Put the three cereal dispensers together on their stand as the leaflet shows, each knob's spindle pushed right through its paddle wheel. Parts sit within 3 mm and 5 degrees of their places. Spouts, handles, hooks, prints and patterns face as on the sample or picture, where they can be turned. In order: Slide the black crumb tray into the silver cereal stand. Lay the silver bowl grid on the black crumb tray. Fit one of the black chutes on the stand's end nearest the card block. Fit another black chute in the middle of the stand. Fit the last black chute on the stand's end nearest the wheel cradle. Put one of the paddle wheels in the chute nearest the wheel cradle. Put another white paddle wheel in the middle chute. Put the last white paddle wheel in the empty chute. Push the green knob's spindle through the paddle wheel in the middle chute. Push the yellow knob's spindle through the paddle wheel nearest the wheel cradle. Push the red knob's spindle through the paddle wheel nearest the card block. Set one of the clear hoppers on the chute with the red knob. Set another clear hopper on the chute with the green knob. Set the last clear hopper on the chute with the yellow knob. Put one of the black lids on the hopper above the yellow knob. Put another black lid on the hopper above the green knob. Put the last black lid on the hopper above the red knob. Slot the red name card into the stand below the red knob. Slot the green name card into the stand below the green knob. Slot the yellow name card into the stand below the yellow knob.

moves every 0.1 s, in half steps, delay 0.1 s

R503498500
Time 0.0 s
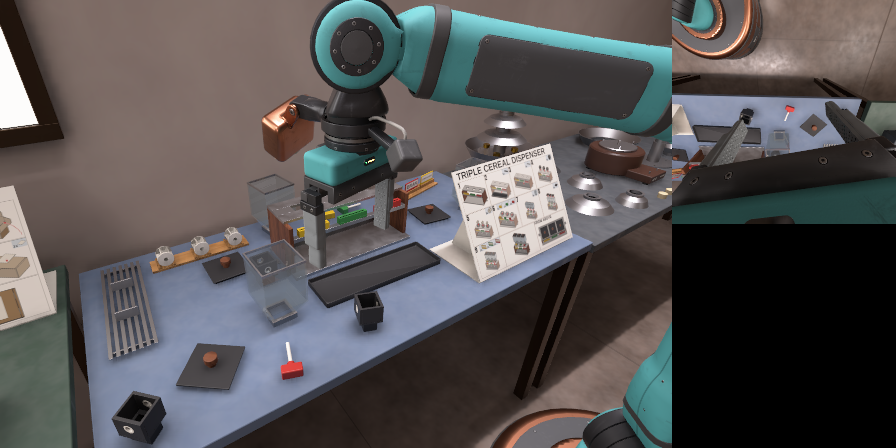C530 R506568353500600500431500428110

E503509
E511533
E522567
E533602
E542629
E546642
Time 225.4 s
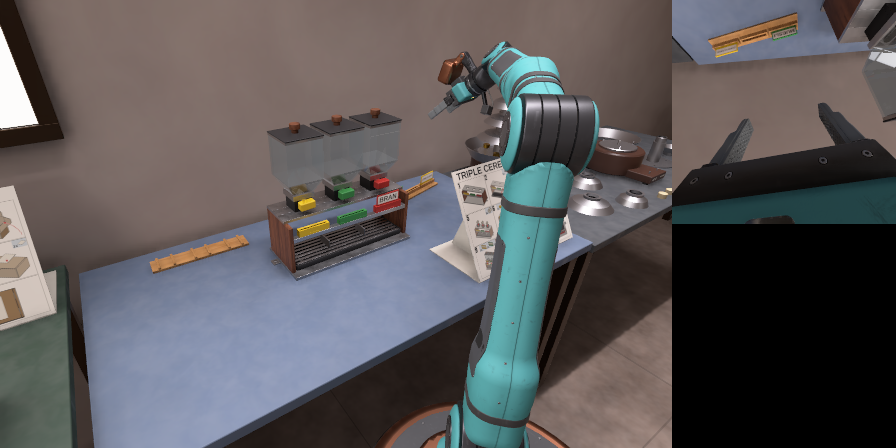C530 R580583558449569551429499430092

R452644523
R451644519
R451646519
R451648519
R451646519
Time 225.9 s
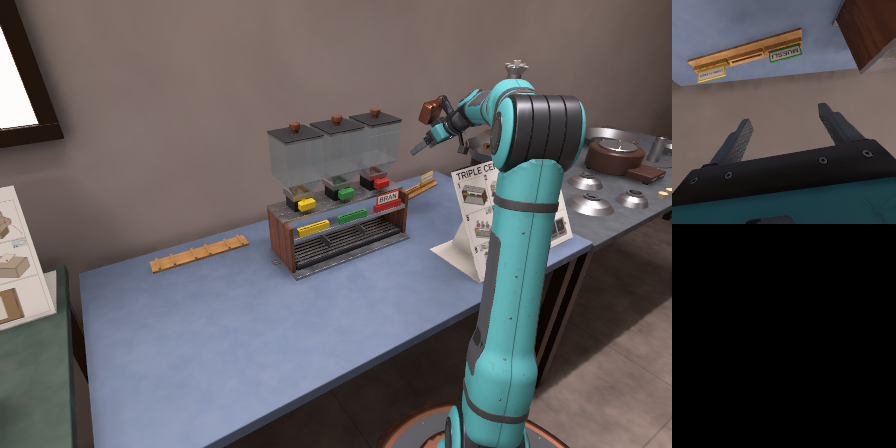C530 R570614563449569551429500430092

R451644519
R453636516
R459622516
R469594512
R476564507
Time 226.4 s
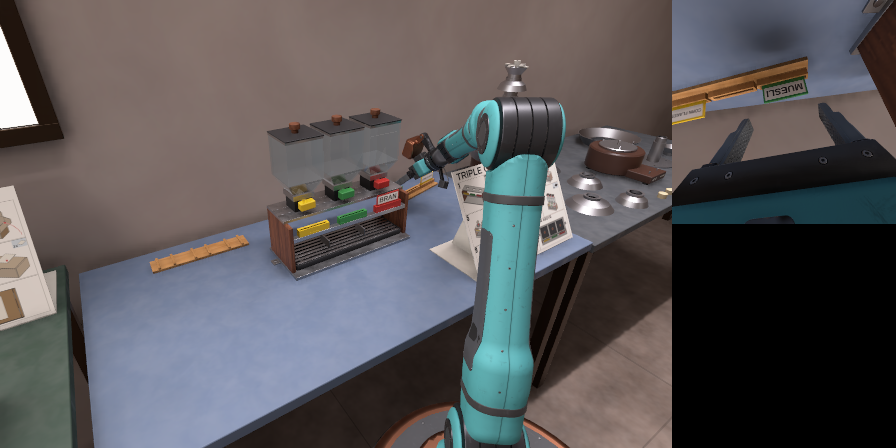C530 R560643567449569551429500430092

R487534502
hold
hold
hold
R496500504501500499497
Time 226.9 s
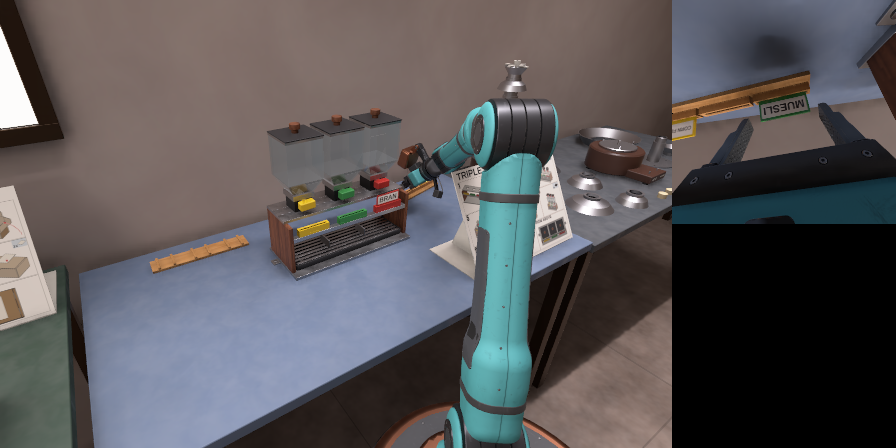C530 R558650568449569551429500430092

R490506510
R482516519
R476522521
R478522520
R485516516
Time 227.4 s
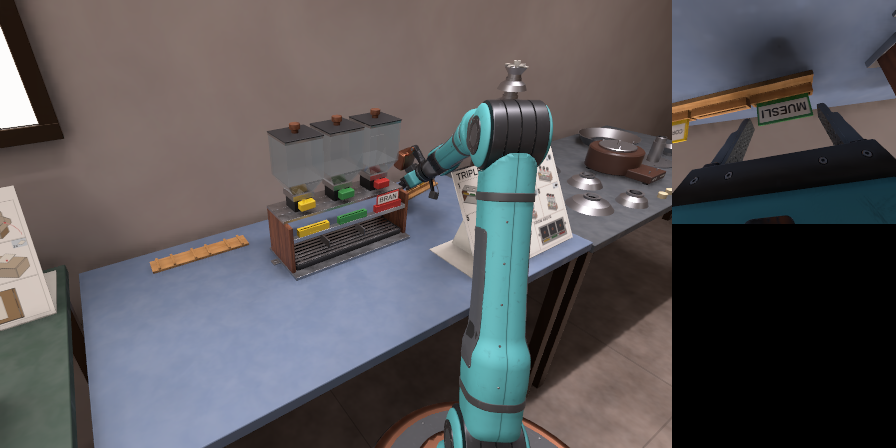C530 R555653571450570551429500430089

R493506507
hold
R499498499
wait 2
R500496497500498500460
R500496497500498500460
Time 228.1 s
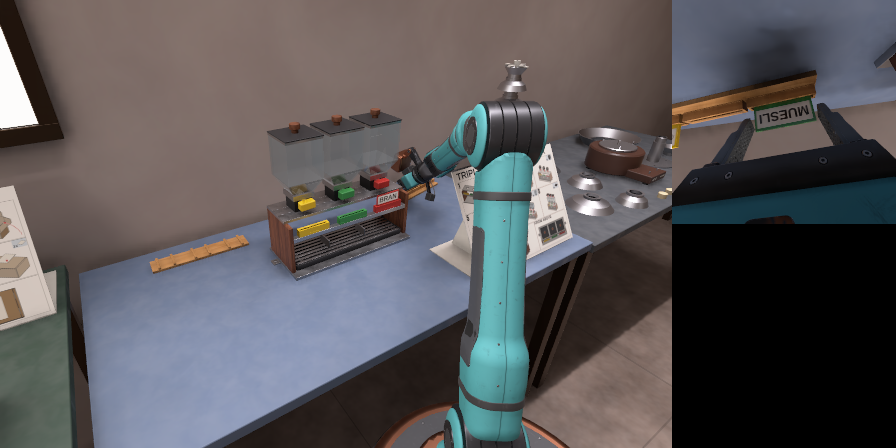C530 R553655573450570551429500430089

R501496499500500500460
R501498499500500500490
R500498497500500500490
R500498497501500501490
R500492497
R500484497
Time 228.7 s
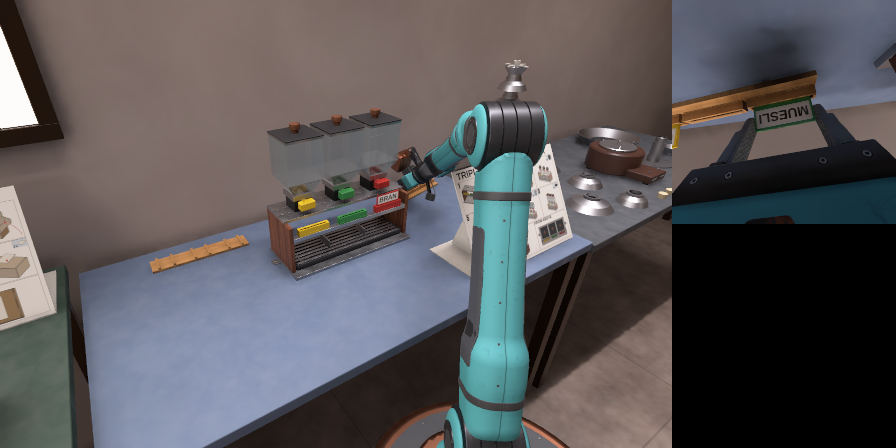C530 R553655573449569551429500429079

R500464497
R500440497
R500410497
R500382497
R500360497
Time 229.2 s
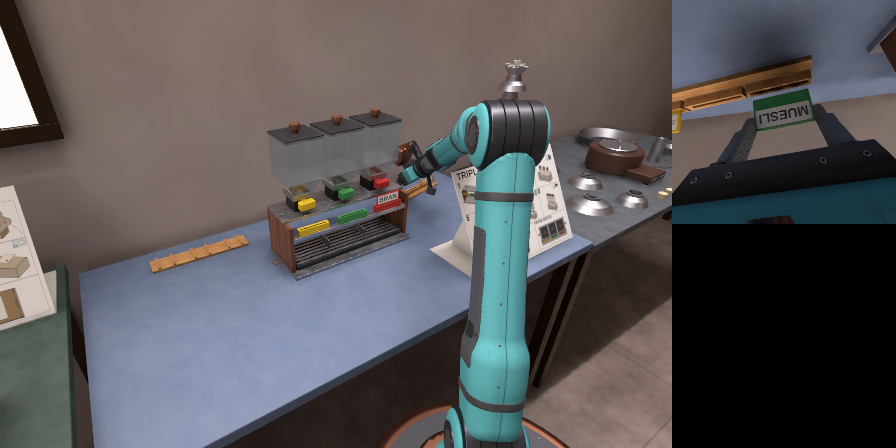C530 R553648573449569551429500430079

R501348499
R500342497
R501344496
R506356483500502500500
R515376462
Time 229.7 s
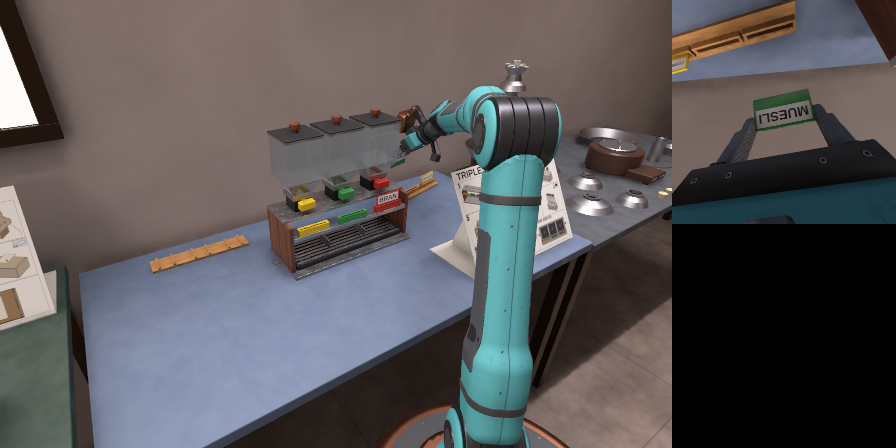C530 R554618573449569551429500430079

R529408433500506500500
R541440403500510500500
R552468380500512500500
R558486365500514500500
R563496358500514500500
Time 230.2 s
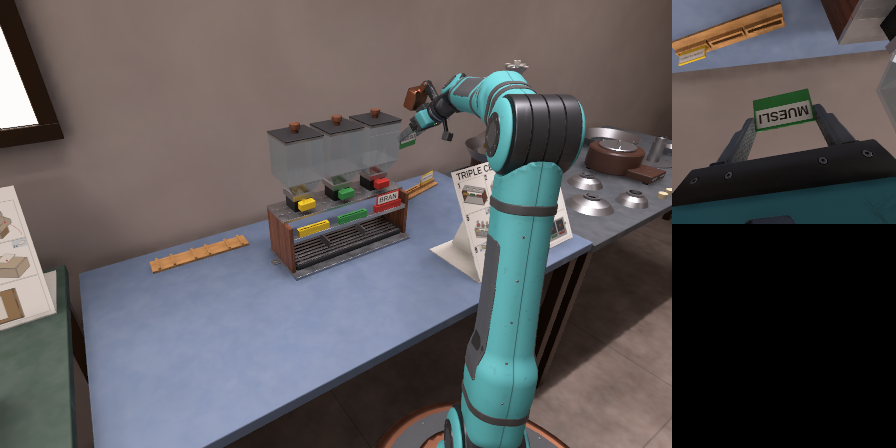C530 R560599559452569554426500433079

R563498354498514499500
R563498352498514499500
R562498355498514499500
R552500359498514499500
R535504367498512499500
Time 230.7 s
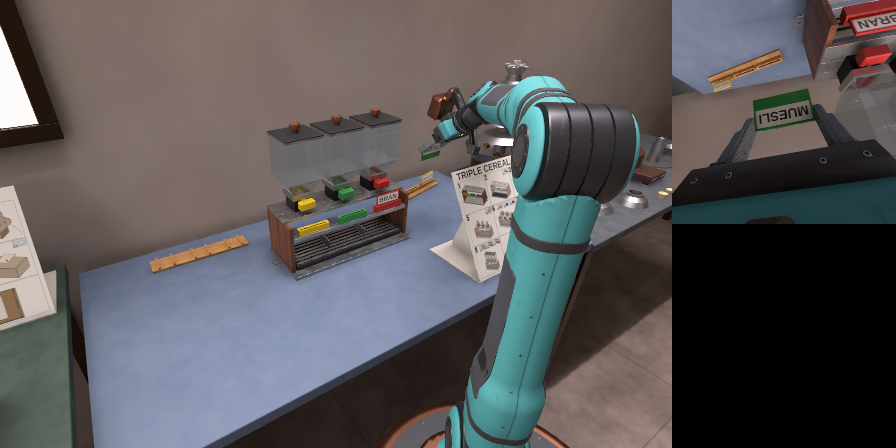C530 R573599530457569558419500441079

R500510381498510499500
R460518398
R419526416500504500500
R387532428500502500500
R369534434
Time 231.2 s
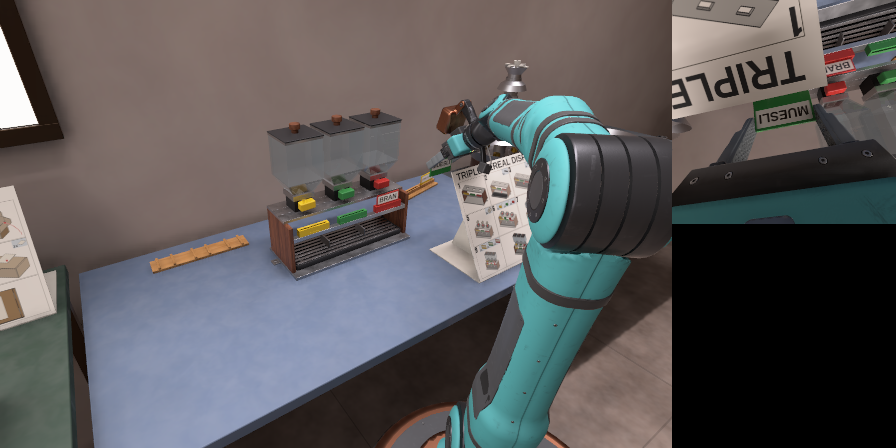C530 R571602506462569561415500447079

R362534438
R359534439
R358536441
R360536442
R362536446
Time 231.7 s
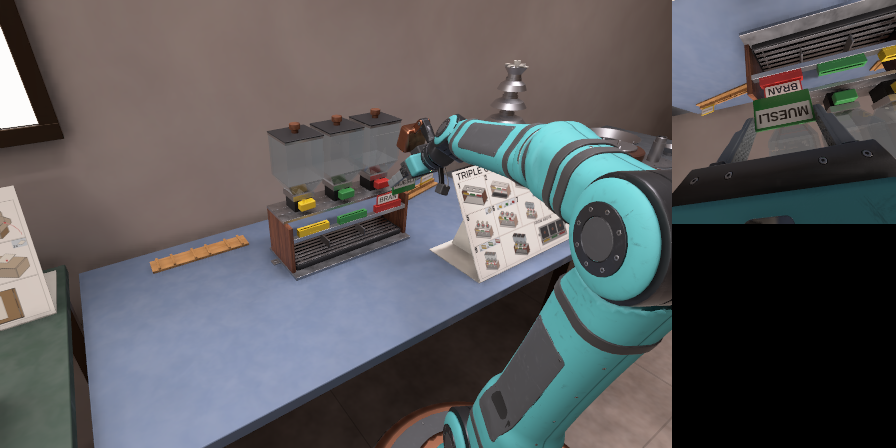C530 R543610493463570561415500448079

R374534457
R387532477
R409530503
R430528525
R453520534
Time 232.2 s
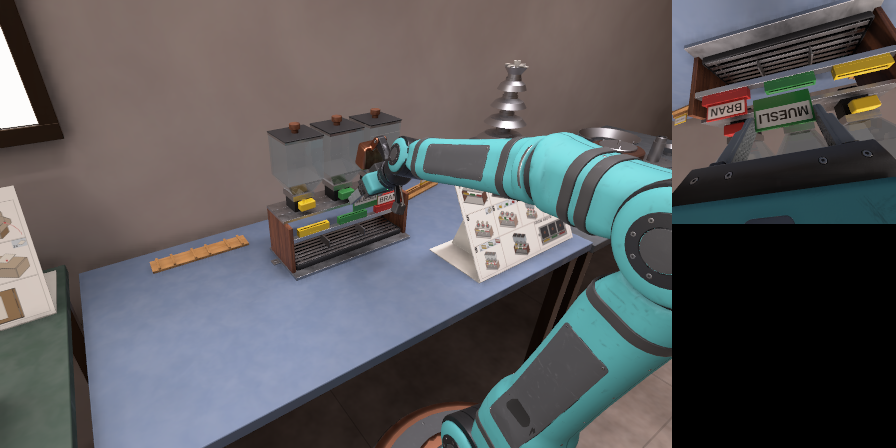C530 R518617486462569561415500447079

R471514531
R485506521
R494502510
hold
hold
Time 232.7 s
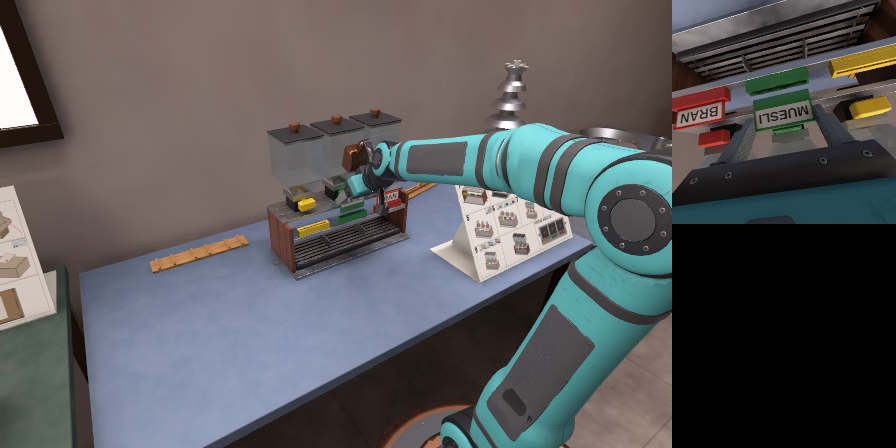C530 R511621492462570561415500447079

hold
R501500498
R501504498
R501512498
R501520498498502499500
R501526498
R501526498
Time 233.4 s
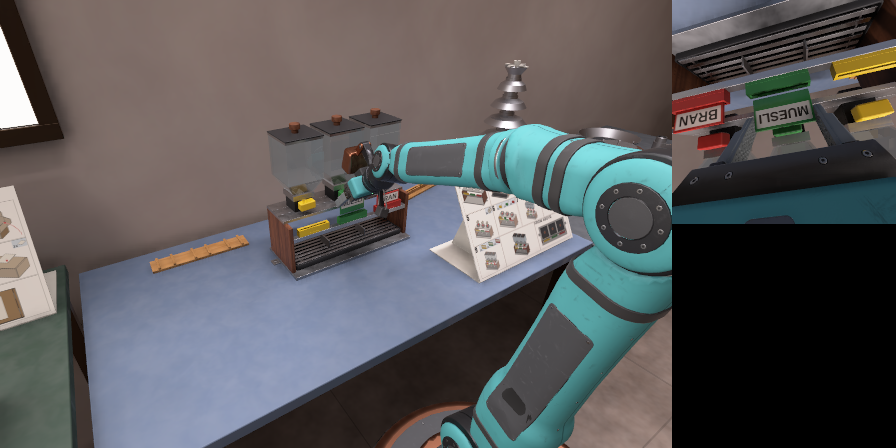C530 R511623492462569561415500447079

R503522499
R501518498
hold
hold
hold
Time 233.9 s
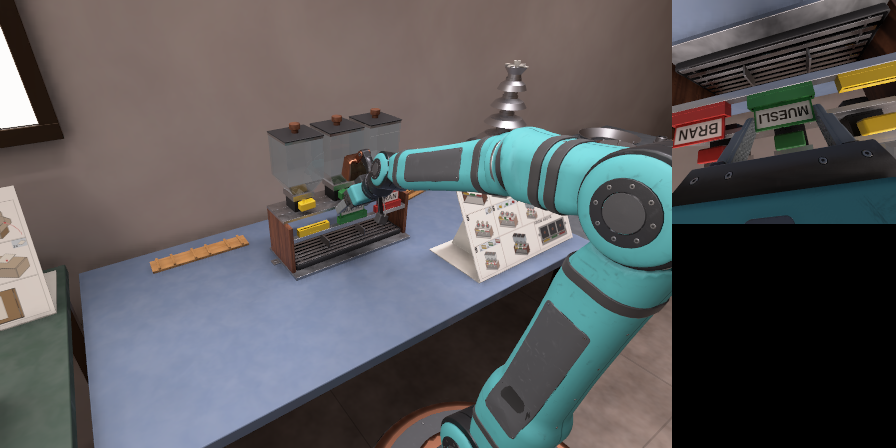C530 R511627492463570561415500448079

R501498498500500500500
hold
hold
R501498498500500500513
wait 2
R501498498
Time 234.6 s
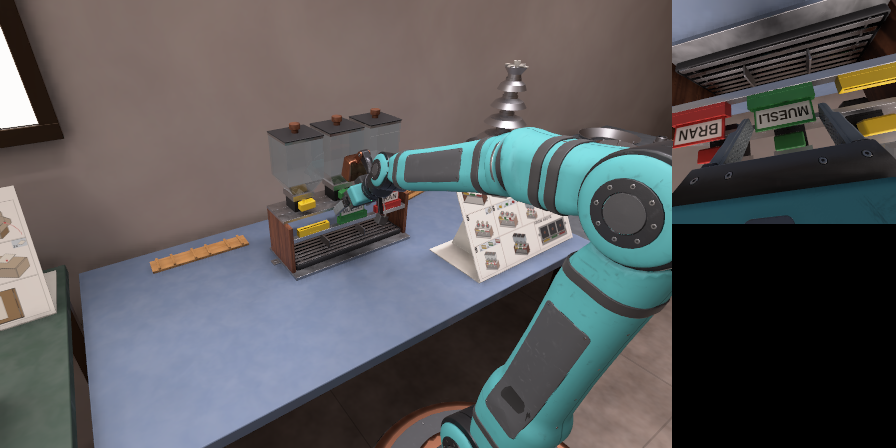C530 R511628492463570561415500448092

hold
hold
hold
hold
hold
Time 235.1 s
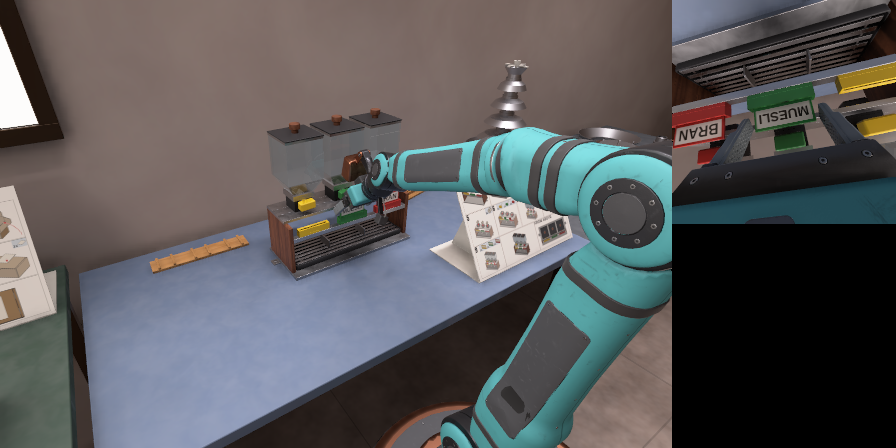C530 R511628492463570561415500448092

R504490493
R511482486
R530462478500498500500
R549446474498496499500
R574424475498494499500
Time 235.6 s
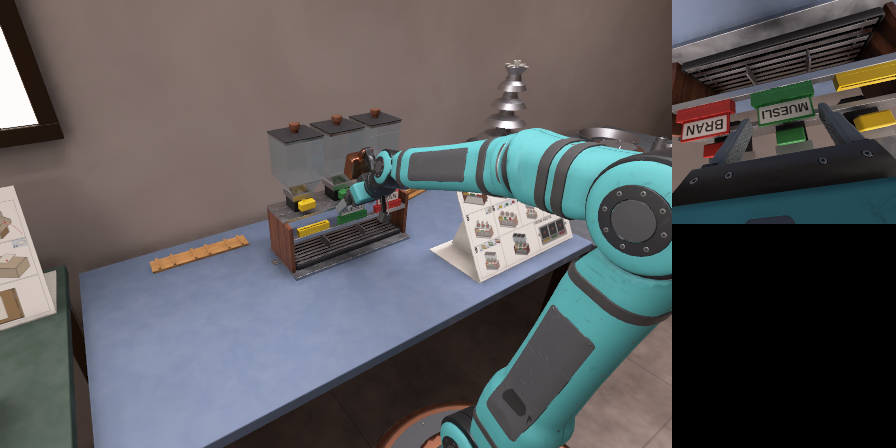C530 R513624490463570561415500447092

R594414481497492498500
R609412496497492498500
R615418513497490498500
R613434543497492498500
R612452570497494498500
